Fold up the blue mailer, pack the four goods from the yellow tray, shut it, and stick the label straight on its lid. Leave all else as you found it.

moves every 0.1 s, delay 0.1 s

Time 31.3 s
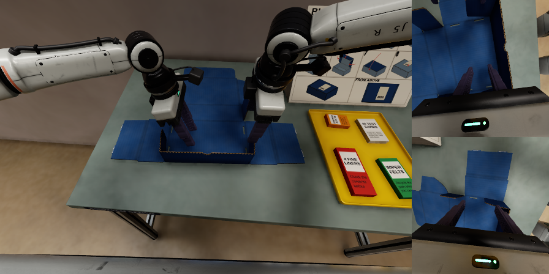C554 R530598334501598520494520402090e591503289 L487606330528596498494499400044e403536295 E502554

L495476469497500500500
L497497461
L502521476498501500500
L507540495497501500500
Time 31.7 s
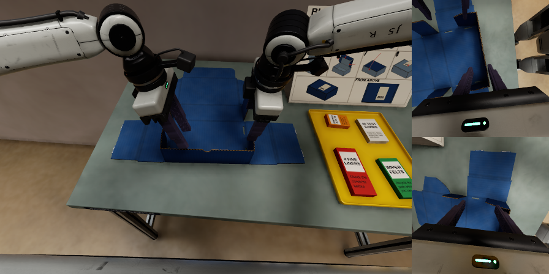C554 R530598336501598522494522403089e590503289 L485595317528596495494497400044e397531292 E502554

L509549507497501501500
L508547510498501500500e515521506
L505536506
R501506498 L502523503
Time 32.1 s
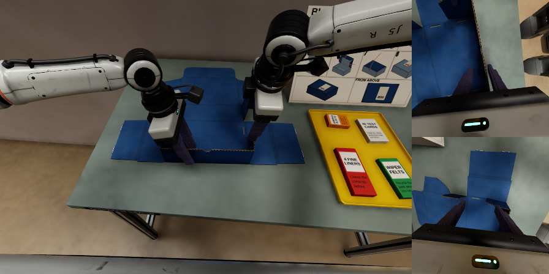C554 R530598336501598522494522403089e590503289 L488614318527596491492493401044e402540294 E502554

R501493499 L500514501
R501480504499500500531 L500516501
R502483523495500501500 L500517501
R503496539490500501500
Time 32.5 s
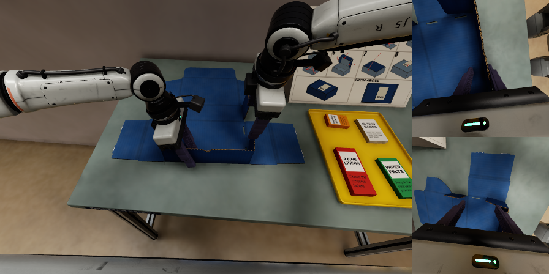C554 R530594336502598522494522403090e591502289 L489618319528596493492495400043e402542295 E502554

R503503544488500501500
R502503541489500501500
R502511536492500500500
R502523533495500500470
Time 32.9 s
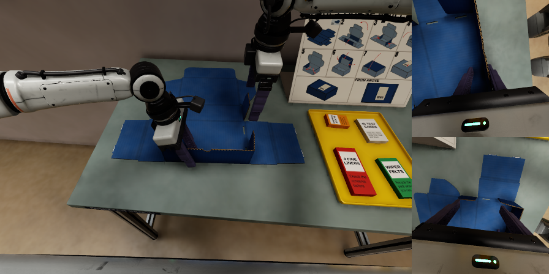C554 R531592353500600505494505400120e581510296 L489618319528596494493496400043e402542294 E502554

R501535523498500500500
R500543511
R500535505
R500517503
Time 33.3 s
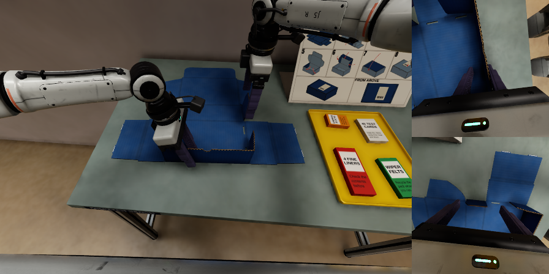C554 R532606362500600500494500400115e571522301 L489618319528596494493496400043e402542294 E502554

hold
hold
hold
hold
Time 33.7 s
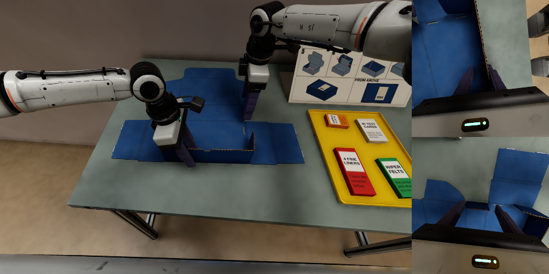C554 R532609363500600501494501400091e571524301 L489618319528596494493496400043e402542294 E502554

R498503502498498500500
R497502504498496500500
R497502500499497500500
R499501494
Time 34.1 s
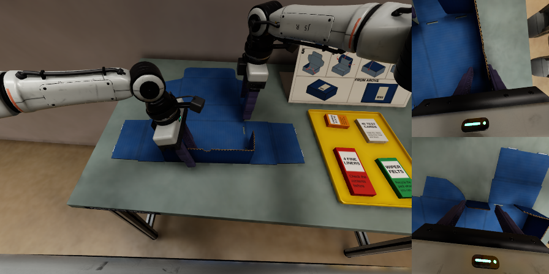C554 R531609363500600500497500400090e569525301 L489618319528596494493496400043e402542294 E502554

R501496490e511487497
R500491489
R499489486
R500491484496500500500
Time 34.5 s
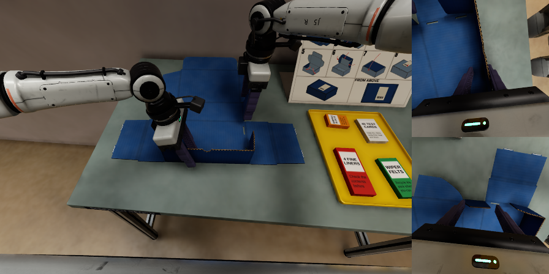C554 R530606360500600502498502400092e573520300 L489619319528596494493496400043e402542294 E502554

R500492483493500500500
R499493482491500500500 L499516500
R499495480491500500500
R500496479491500500500
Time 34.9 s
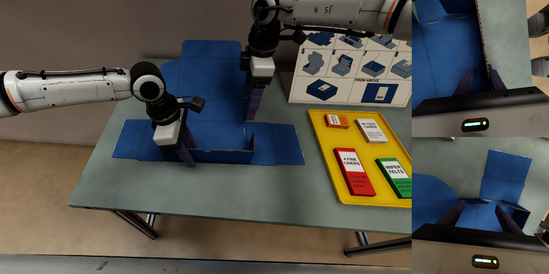C554 R530601354500600497498497400092e575517299 L489619319528596494493496400043e402542294 E502554

R500498479490500500500
R500500480490500500500
R500503479491500501500
R500505479493500501500
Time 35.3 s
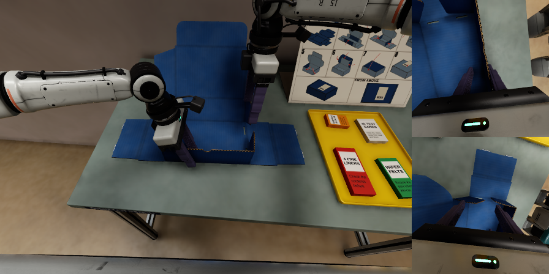C554 R530597346500599487498487401091e577515298 L489619319528596494493496400043e402542294 E502554

R500508478493500500500
R500509479
R500511480494500500500
R500513482
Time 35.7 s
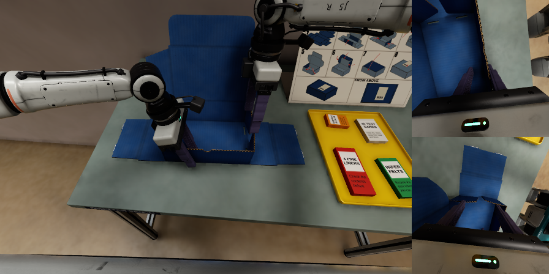C554 R530598337500598482498482402090e581514297 L489619319528596494493496400043e402542295 E502554

R501514489502500500500
R501515496510500499500
R502516501512500500500e512490493
R501517502510500500500e509495495 L499514500
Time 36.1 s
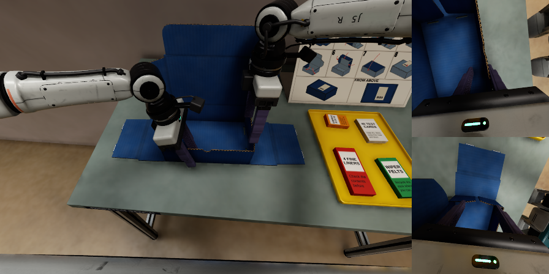C554 R530601333500600493498493400089e586512295 L489619319528596494493496400043e402542295 E502554

R501515503505500500500e505501498 L498502498
Re501505501 L496486496
L492465497
L490450500
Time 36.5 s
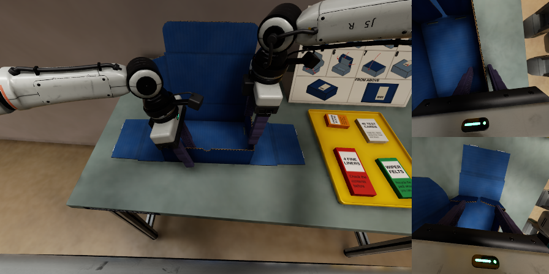C554 R530601333500600501498501400089e588509293 L487614317528596492492494400044e401541294 E502554

L487449502
L482454505499497501500e488475494
L470470511497484504500e483480489
L459486517496470506500e478487484
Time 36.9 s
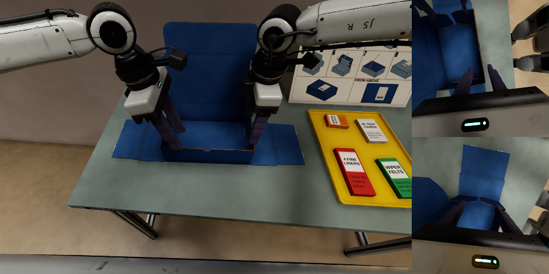C554 R530601333500600501498501400089e588509293 L480592319527596493498493400044e395531291 E502554

L453497521496464507500e477492482
L451502522496463507460e480494483
L450504523496462508460
L451504522496462508460
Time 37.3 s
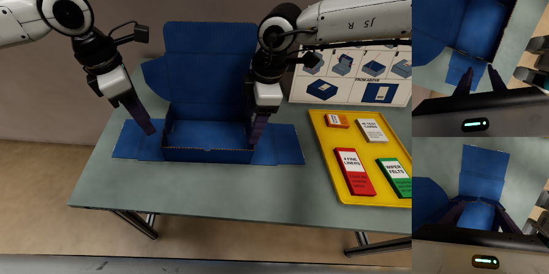C554 R530601333500600501498501400089e588509293 L459590327519598500552490415044e386526284 E502554

L451505522496463508500
L451507521496463507500
L456518517496463507476e496501496
L461531512497465508500e498504498
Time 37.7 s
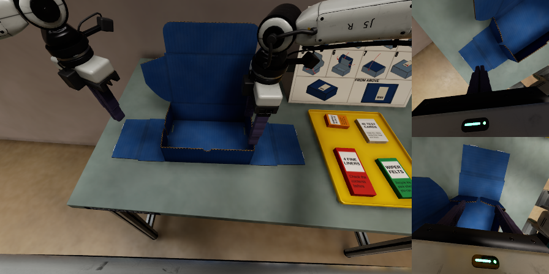C554 R530601333500600501498501400089e588509293 L437593335508600502591494458000e381526280 E502554

L468540507498476506500
L474542503499488503500
L485528502500495501500
hold
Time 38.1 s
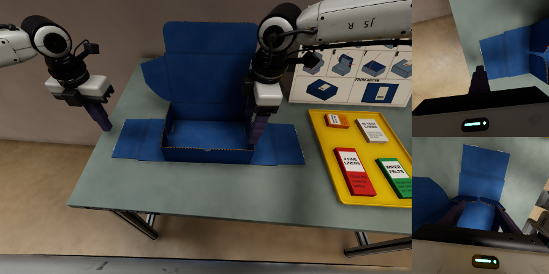C554 R530601333500600501498501400089e588509293 L424608337501600500599499488000e380530278 E502554

hold
L501501501
hold
hold
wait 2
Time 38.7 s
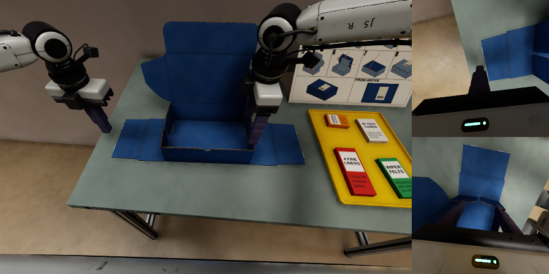C554 R530601333500600501498501400089e588509293 L423610337500600500599500489000e379531277 E502554

L501502503
hold
hold
hold
R501515498499501501497 L502518503
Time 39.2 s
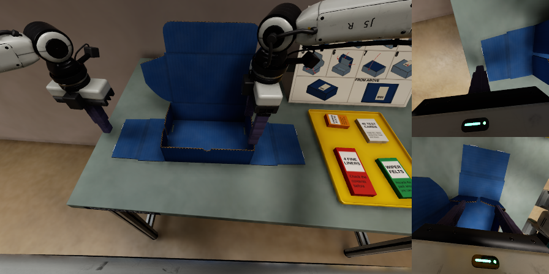C554 R530601333500600501498501400089e588509293 L423610338500600500599500489000e380531278 E502554

R501515497 L503532505499501500500
R501515496499500500500 L502528504
L503515502
L507506501501500500500
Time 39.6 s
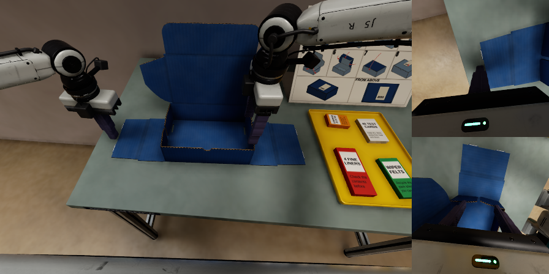C554 R530601333500600500498500400085e588509293 L424619338500600499599500488000e382535280 E502554

L511504500
R501514497 L508500500
L507496501501501499500
L507492501508501498500e490493490
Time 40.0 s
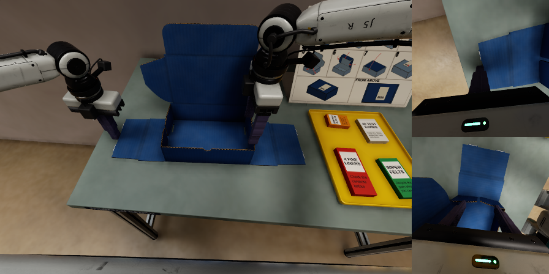C554 R530601333500600500498500400085e588509293 L426620339499600500599501488000e383535280 E502554

L507489501516500496500
L509489500521498496500
L510488500522495496500
L513486499516493497500
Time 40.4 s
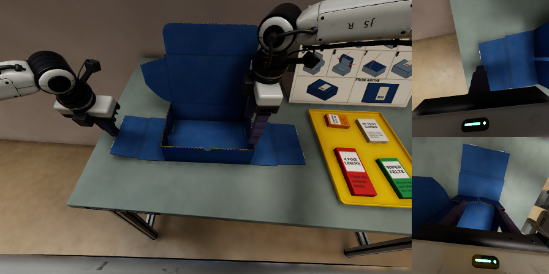C554 R530601333500600500498500400085e588509293 L427615339500597526600502492000e376533272 E502554

L517484499508493497500
L520486499
L523488499500501497500
L525489498500504493500
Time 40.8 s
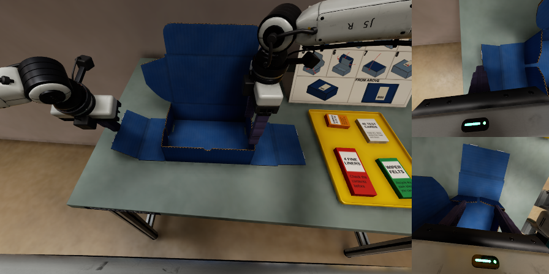C554 R530601333501600500499500400085e588509293 L430609339498593538600502501000e373532269 E502554

L525491498499504489515
L521498498498503487500
L515498500499501487535
L512490500500500488500
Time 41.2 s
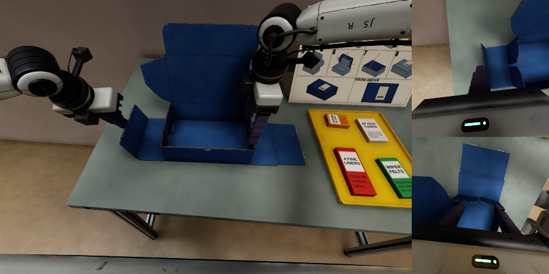C554 R529601333500600500499500400085e588509293 L439604338512592537599489497000e372532268 E502554

L511483501500500488540
L513484501499500488540
L516487501499500489540
L521491501500500493500e502497504
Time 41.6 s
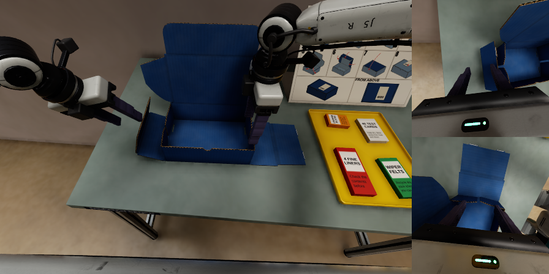C554 R530601333500600500498500400085e588509293 L445598338530588536595469497070e370532263 E502554

L524495500500500496510e506495511
L528500500500500497500e509500514
L531505500500500498490e511503518
L534509500
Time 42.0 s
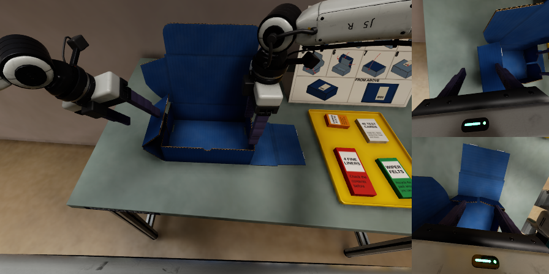C554 R530601333500600500498500400085e588510293 L456596338536586536593463497089e372531267 E502554

L534511500500500500472
L531510504501500502500
L527510508503499504460
L520515511506498508476
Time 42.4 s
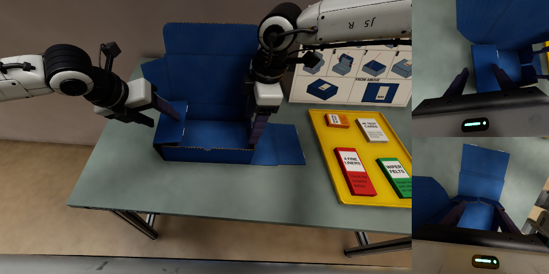C554 R530601333500600500498500400085e588509293 L470599338534586538593464497062e380533277 E502554

L512521512508498512489
L505524514510498515500
L502527513511498516486
L499525514513498516500
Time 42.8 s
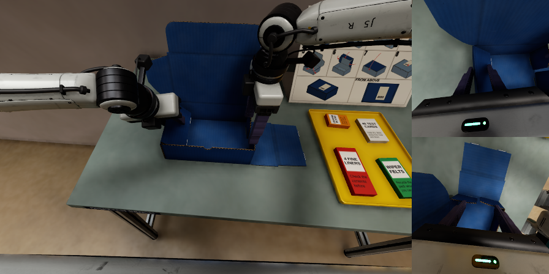C554 R530601333500600500498500400085e588509293 L474607344515585551599484497034e391535288 E502554

L498523512513499514491
L494517515513500507500e511512504
L493514514513500501500e499513497
L491511514513499499500e496514495
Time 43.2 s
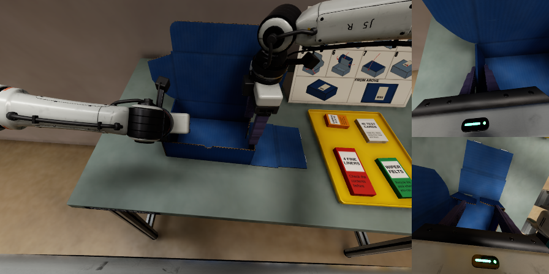C554 R530602333500600500498500400086e588510293 L473613349504574568600499495023e400541294 E502554

L489506512512498500485
L490503509508498501500
hold
L491503508
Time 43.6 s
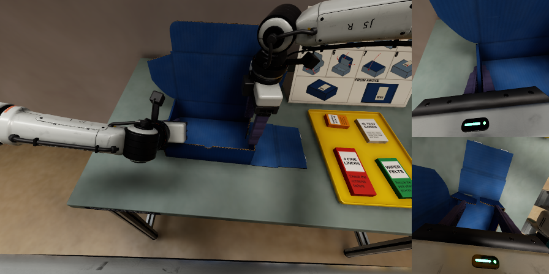C554 R530601333500600500498500400086e588510293 L472615351508565576600497492011e397545291 E502554

L491504508
L491508508504495502500
L491512508506495502500
L490516507505495503500
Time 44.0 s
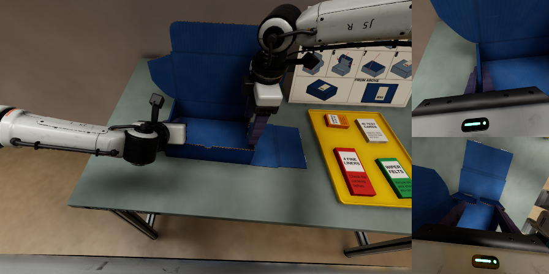C554 R529601333500600500498500400086e588510293 L472615351508562578600497492010e397546291 E502554

L489520506505495503500
L489521505505495502500
R501512498 L489522505505495502500
R501499498
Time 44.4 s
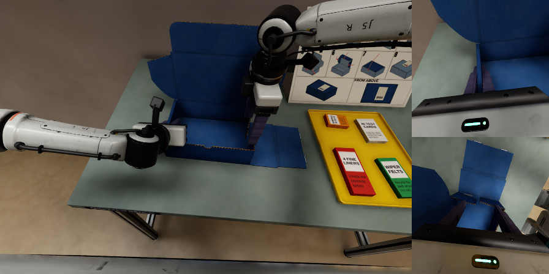C554 R529602333500600500498500400085e588510294 L472616352508561579600498492010e397547291 E502554

R504486499500498500487 L489519505
R515480503501484500500 L490510505502495502500
R527484504500469500472 L492502505500496502500
R534493503500463500500e527500485 L496498505502497501500e503499502
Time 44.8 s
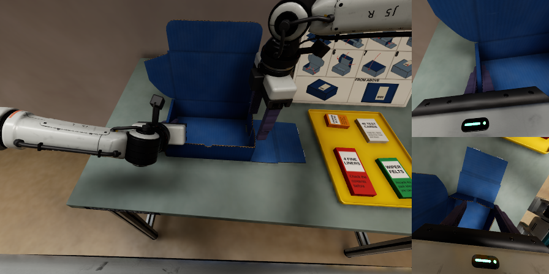C554 R534595332500600500516500401070e591507290 L471616351505563577600499495009e398547290 E502554

R537499500500463500484e527503485 Le502498502
R538503498500462500500e526507485 L497498500502500500500
R537506498500462500486e525508484 L496500499501501500500
R537508498500462500500 L496505499502501500500
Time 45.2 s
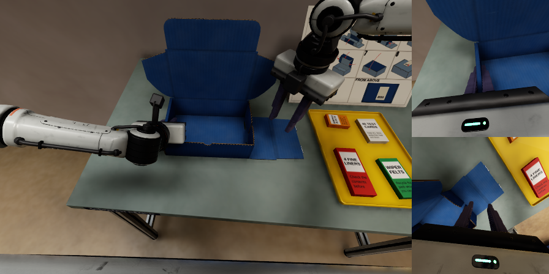C554 R549595332500600500562501421043e604509283 L470615352503562578600500496009e398546291 E502554

R536509497500462499486 L498510499502501500500
R534514498500462499500 L498512499
R531520500499463499486
R528528500499470499500
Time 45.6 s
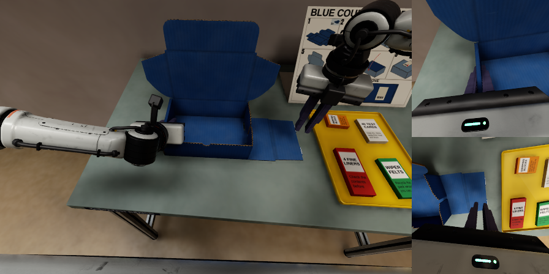C554 R566600331499600500597501476005e614515276 L469616352504562578600500495009e397546290 E502554

R523531499500478500500e508511493 L497509498503500500500
R513520499501488500500e505505495
R504506501e502501498
Re500500500
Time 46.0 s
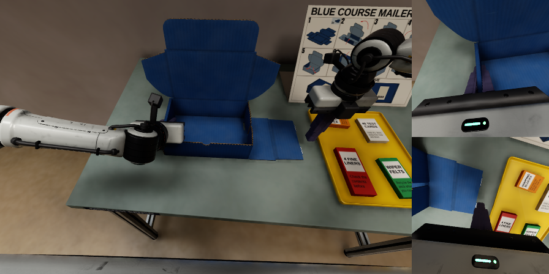C554 R575610330499600500600501503000e617519273 L469616352504563578600499495009e397546290 E502554

hold
R500503502499500500500
R502517511
R503530520500499500500
